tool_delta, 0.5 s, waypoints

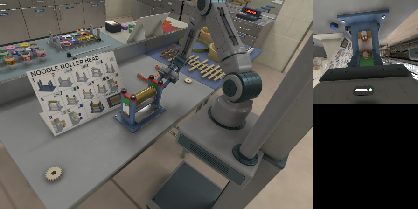R 80 592 884, -57 50 -66, 76 0 -66, 37. Base. Camera 717, 8 63 77, 99 -12 0

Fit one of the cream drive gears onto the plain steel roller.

R513500477500500500500 B500500500
